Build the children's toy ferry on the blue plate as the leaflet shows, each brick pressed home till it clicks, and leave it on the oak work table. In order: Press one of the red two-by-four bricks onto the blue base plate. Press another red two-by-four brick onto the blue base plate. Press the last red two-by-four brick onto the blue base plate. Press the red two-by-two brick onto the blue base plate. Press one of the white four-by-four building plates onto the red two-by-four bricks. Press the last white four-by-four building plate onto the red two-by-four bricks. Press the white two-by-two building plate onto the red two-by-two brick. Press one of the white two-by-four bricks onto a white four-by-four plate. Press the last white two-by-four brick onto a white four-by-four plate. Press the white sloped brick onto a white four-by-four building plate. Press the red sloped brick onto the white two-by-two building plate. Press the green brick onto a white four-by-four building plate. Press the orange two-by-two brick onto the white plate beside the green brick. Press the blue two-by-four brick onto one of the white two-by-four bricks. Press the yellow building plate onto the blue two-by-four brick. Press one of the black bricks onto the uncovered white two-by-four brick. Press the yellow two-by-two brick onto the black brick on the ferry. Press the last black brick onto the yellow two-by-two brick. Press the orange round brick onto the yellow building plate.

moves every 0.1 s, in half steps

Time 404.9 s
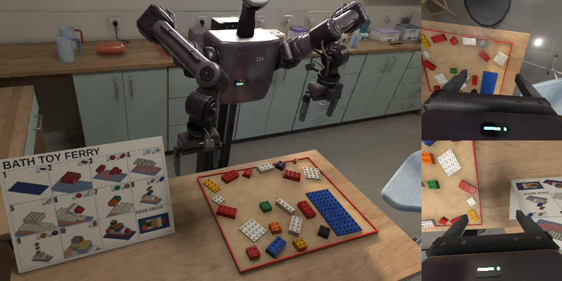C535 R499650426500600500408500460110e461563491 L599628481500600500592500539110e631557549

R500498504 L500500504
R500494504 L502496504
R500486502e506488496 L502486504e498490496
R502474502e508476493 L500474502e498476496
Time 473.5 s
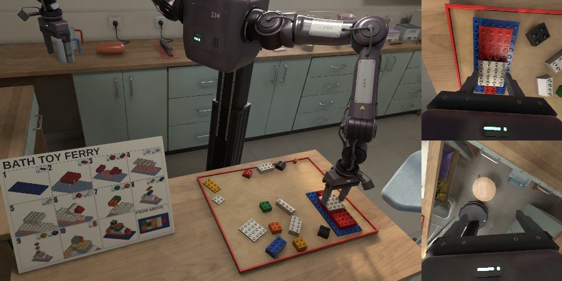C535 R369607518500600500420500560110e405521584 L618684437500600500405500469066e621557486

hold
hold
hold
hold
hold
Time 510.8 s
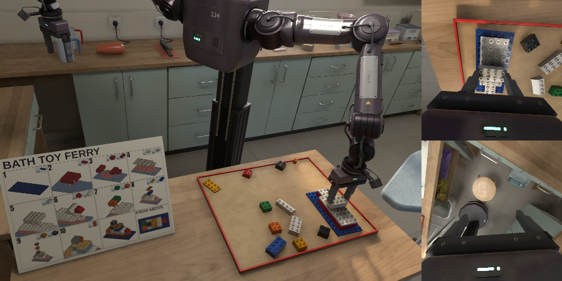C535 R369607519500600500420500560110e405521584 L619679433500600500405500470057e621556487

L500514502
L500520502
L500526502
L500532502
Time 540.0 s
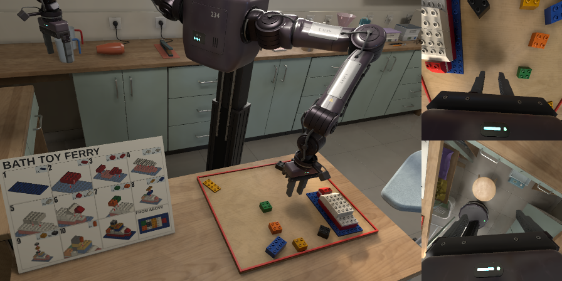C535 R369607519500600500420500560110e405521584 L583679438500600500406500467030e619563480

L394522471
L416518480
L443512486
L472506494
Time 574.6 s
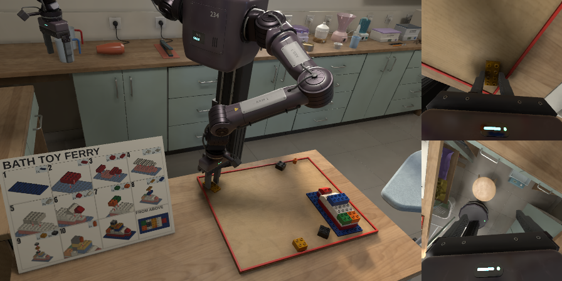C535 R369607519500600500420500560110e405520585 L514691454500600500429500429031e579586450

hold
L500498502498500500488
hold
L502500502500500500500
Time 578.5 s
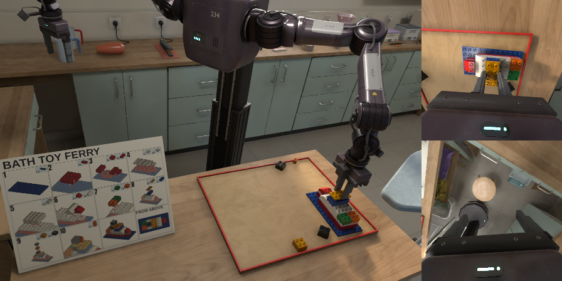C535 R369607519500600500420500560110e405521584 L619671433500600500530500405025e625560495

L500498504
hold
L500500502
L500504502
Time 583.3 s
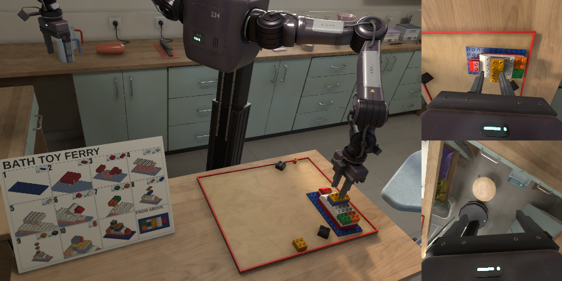C535 R369607519500600500420500560110e405521584 L616670437500600500523500403034e626559497

L446508586500542500507
L439520600500548500500
L435528603500550500500e504482534
L435530601500550502500e502488524
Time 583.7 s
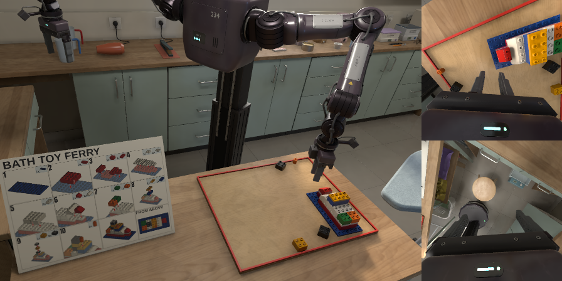C535 R369607519500600500420500560110e405521584 L605674456501600500491500400031e627555506

L435530601500550502500e499488510
L437530602500550500500e498490500
L438530598500548500500e497498488
L444528588500544502500e497502478
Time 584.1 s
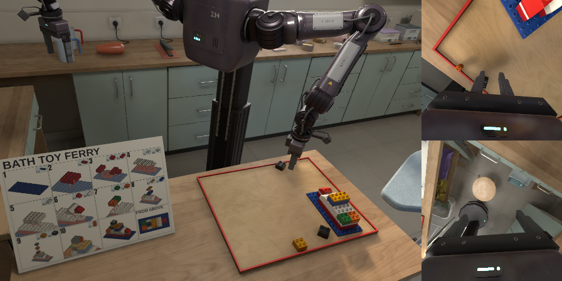C535 R369607519500600500420500560110e405521584 L589681480500600500451500413031e627552507

L457520569500534502500e497506478
L471512548500524500500e499504482
L486506525500512500500e499504488
L497502510e500502496
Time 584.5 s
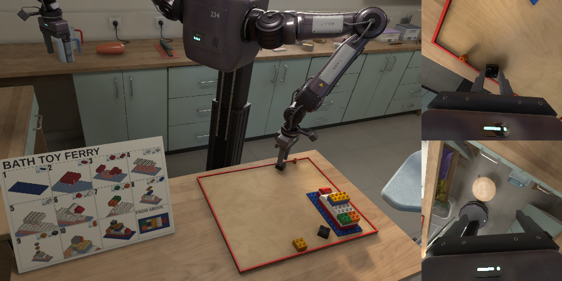C535 R369607519500600500420500560110e405521584 L583684488500600500438500422031e627553503

hold
hold
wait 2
L502500500
L502502498
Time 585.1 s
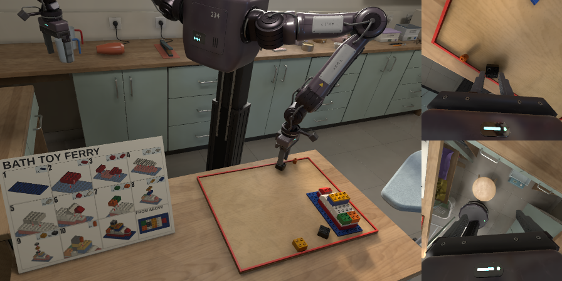C535 R369607519500600500420500560110e405521584 L584684488500600500438500421031e627553504

hold
hold
hold
L500506502
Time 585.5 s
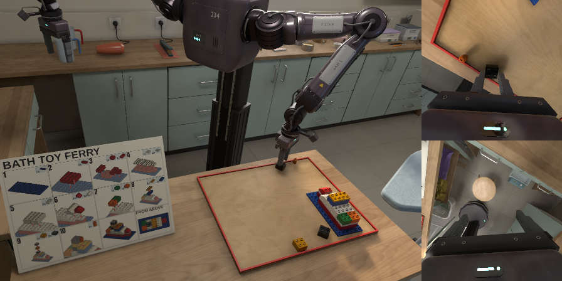C535 R369607519500600500420500560110e405521584 L584684488500600500438500421031e627553503

L500514502500498500500e494510472
L500516502e494506468
L502512502e494502474
L500506502
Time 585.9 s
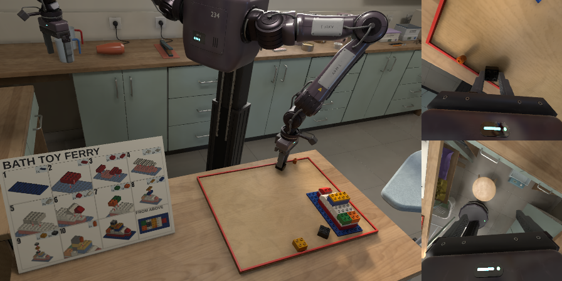C535 R369607519500600500420500560110e405521584 L583687488500600500439500421031e625555498

hold
hold
L500500502500500500488
hold
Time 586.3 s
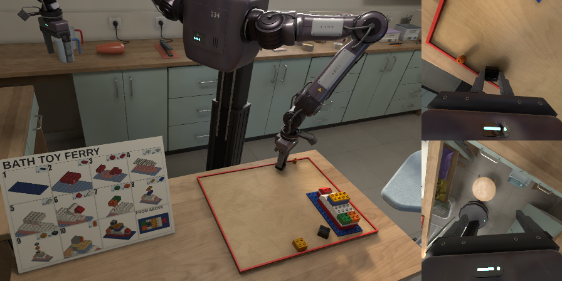C535 R369607519500600500420500560110e405521584 L583688488500600500439500421031e625555497

L500500502
hold
hold
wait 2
L502500502498500500493
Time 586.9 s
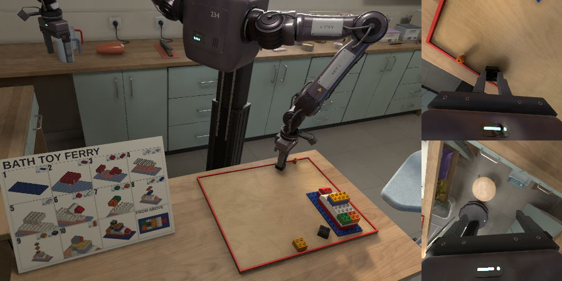C535 R369607519500600500420500560110e405521584 L583688488500600500439500421025e625555497

L502500502500500500504
L502500502500500500500
L500500502
hold
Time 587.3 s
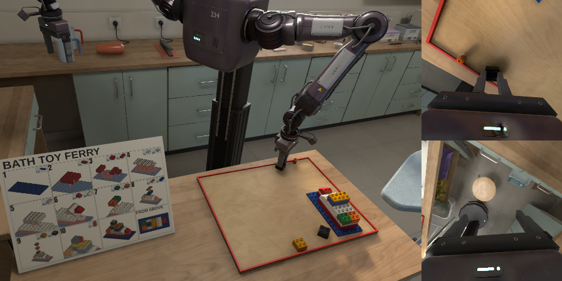C535 R369607519500600500420500560110e405521584 L583687488500600500439500421025e625555497

hold
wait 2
L500488502
L502474498
L513458481500506500500
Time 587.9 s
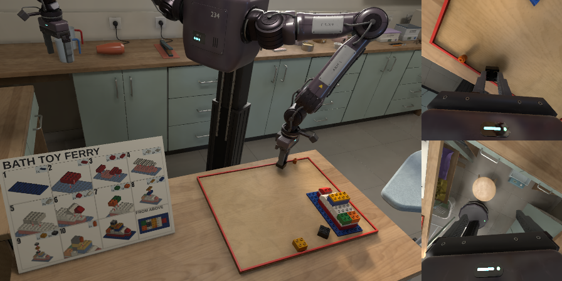C535 R369607519500600500420500560110e405521584 L584684487500600500438500421025e626553500

L526446462500512500500
L542446437500518500500
L554454416500524500500e499482522
L560462404500526500500e500496504
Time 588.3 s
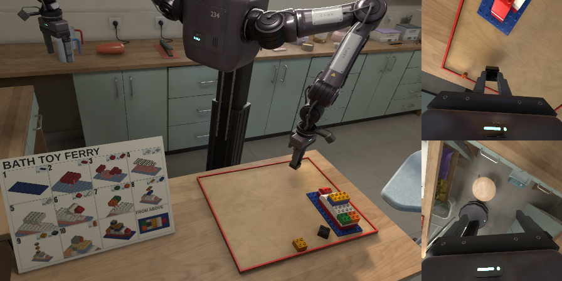C535 R369607519500600500420500560110e405521584 L592674474500600500429500430025e626546508

L561468400500526500500e499504486
L562474402500528500500e496508470
L562476402500528500500e496510464
L562480402500528500500e495516456
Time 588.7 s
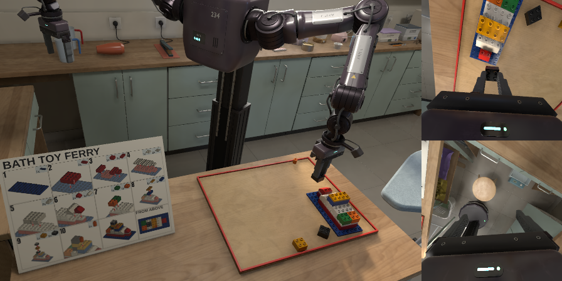C535 R369607519500600500420500560110e405521584 L607667449500600500414500449025e625547503

L562484402498528500500
L558488406498526498500
L552492414500524498500
L542498435500518500500
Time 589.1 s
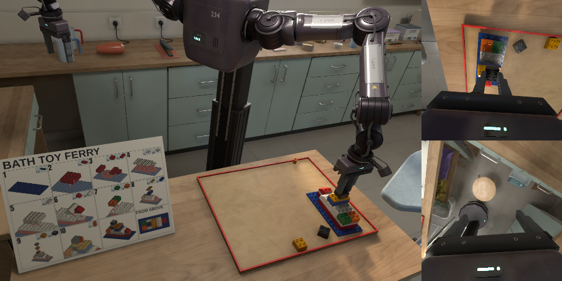C535 R369607519500600500420500560110e405521584 L619665428499600501406500466025e623552491

L527502456498512500500
L515502481498506498500
L506502498
hold
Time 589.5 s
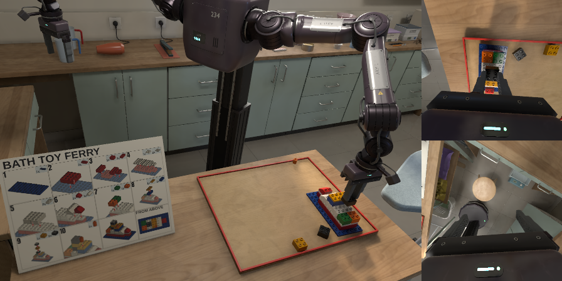C535 R369607519500600500420500560110e405521584 L622666424500600500405500470025e621554487

hold
hold
L498500502
hold
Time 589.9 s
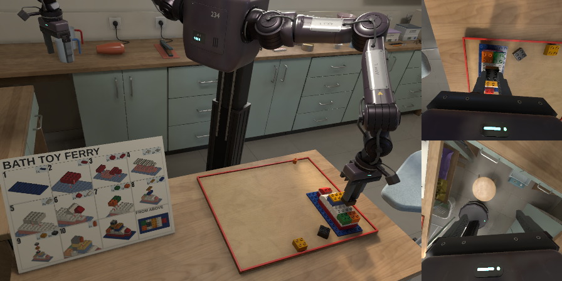C535 R369607519500600500420500560110e405521584 L622666424500600500405500470025e621554486

hold
L498496506
hold
hold
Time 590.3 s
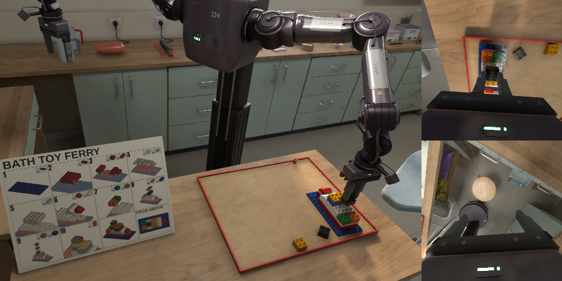C535 R369607519500600500420500560110e405521584 L622666424500600500405500470025e621554487

hold
L500514502
L500530502
L500530502
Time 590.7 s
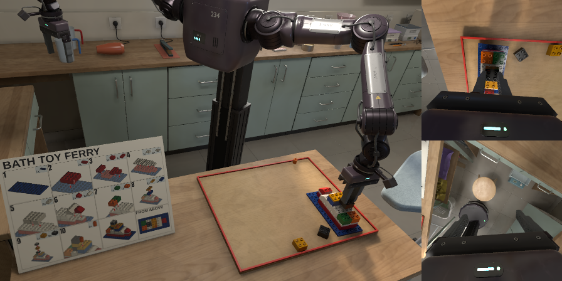C535 R369607519500600500420500560110e405521584 L622671424500600500405500470025e621555485

L500524504
L498514506
L497504508
L498502506
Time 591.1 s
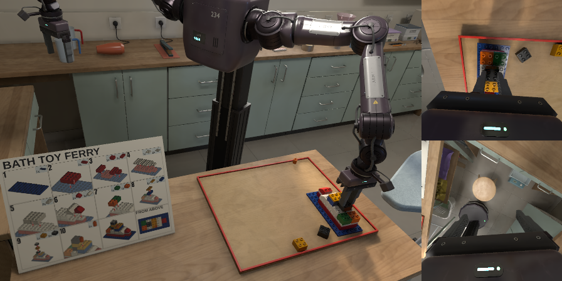C535 R369607519500600500420500560110e405521584 L622673425500600500405500470025e620557484

L500506504
L500510504
L500514504
L500520504
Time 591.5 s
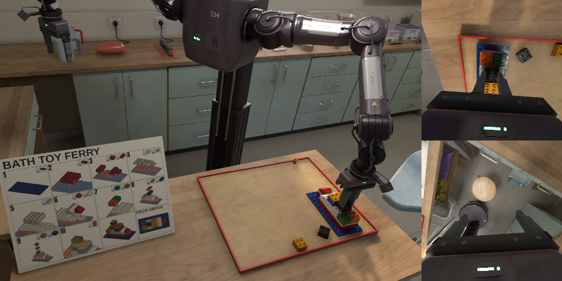C535 R369607519500600500420500560110e405521584 L622675425500600499405500470025e620557483

L500518504
L500518504
hold
hold
L500508504502502500514
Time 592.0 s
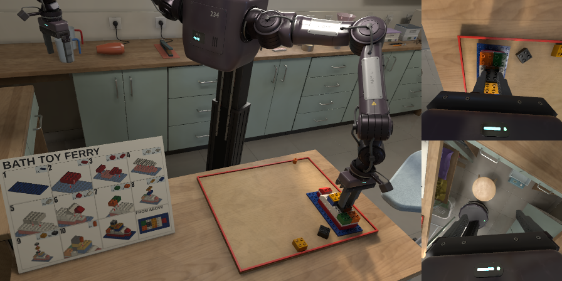C535 R369608519500600500420500560110e405521584 L622675425500600499405500470025e620557483

L500498504502502500509
L500496504
hold
hold
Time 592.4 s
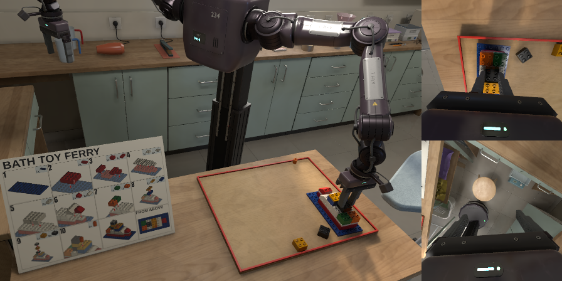C535 R369607518500600500420500560110e405521584 L622675425500600500404500470029e620557484

hold
hold
hold
hold
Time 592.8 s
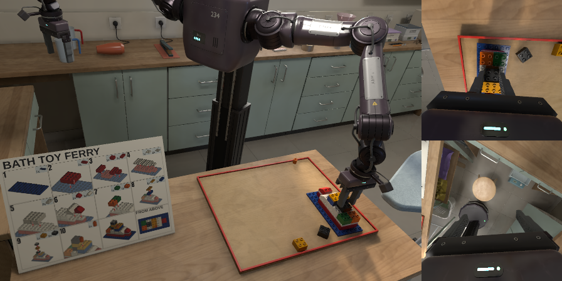C535 R369607519500600500420500560110e405521584 L622674425500600500404500471034e620557483

hold
L498486504
L494474500
L473480484500498500500
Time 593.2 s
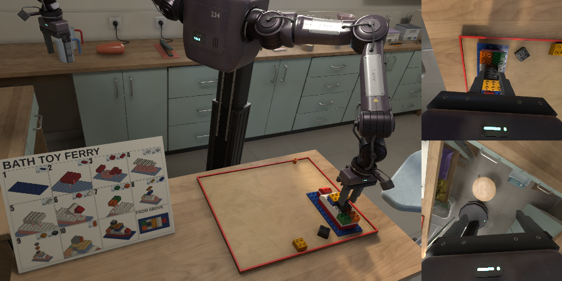C535 R369607519500600500420500560110e405521584 L621671424500600500405500470034e620556484

L445494462500496500497
L424512445500496500507
L411526436
L405532434500498500500
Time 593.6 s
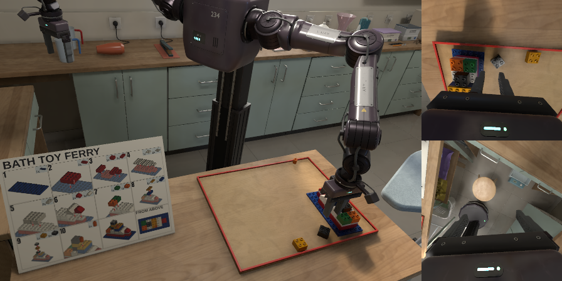C535 R369607519500600500420500560110e405521584 L603675411500600501405500468031e616564475

L408532436498496500500
L412532440498496500500
L420530445
L437522458500498500500e441540456
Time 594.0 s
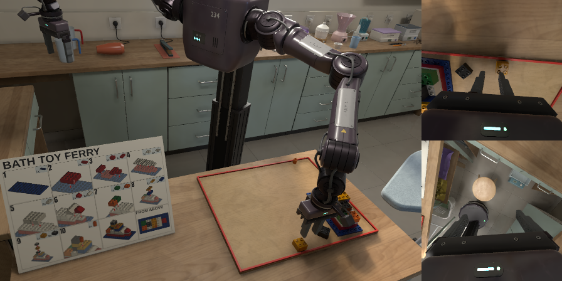C535 R369607519500600500420500560110e405521585 L587682399500600500406500466031e604578463

L458514471e454522469
L479504485
hold
hold
